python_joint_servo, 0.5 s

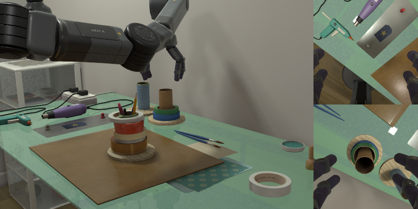R joints 70 45 -38 52 -125 107 94, 737 -469 185, 1 0 -100, 17 98 0, 107, tips 22 -63 176, 22 63 176, -22 64 176, -22 -63 176. L joints 105 21 -91 74 -77 98 -36, 617 -32 297, 0 0 -100, 0 -100 0, 151, tips 22 88 176, 22 -88 176, -22 -88 176, -22 88 176. Torso joints 546. Camera -786 -732 457, 95 18 -24, 18 -98 -3
right.servo_j([1.215, 0.791, -0.670, 0.906, -2.188, 1.875, 1.645])
right.gripper.move(0.107)
right.move_thumb(0.022, -0.063, 0.176)
right.move_index(0.022, 0.063, 0.176)
right.move_middle(-0.022, 0.064, 0.176)
right.move_ring(-0.022, -0.063, 0.176)
left.servo_j([1.841, 0.360, -1.593, 1.286, -1.348, 1.710, -0.631])
left.gripper.move(0.151)
left.move_thumb(0.022, 0.088, 0.176)
left.move_index(0.022, -0.088, 0.176)
left.move_middle(-0.022, -0.088, 0.176)
left.move_ring(-0.022, 0.088, 0.176)
torso.move(0.546)

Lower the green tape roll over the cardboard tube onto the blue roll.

right.servo_j([1.223, 0.958, -0.766, 1.170, -1.977, 1.949, 1.797])
right.gripper.move(0.108)
right.move_thumb(0.022, -0.064, 0.176)
right.move_ring(-0.022, -0.064, 0.176)
left.servo_j([1.840, 0.359, -1.594, 1.285, -1.348, 1.709, -0.631])
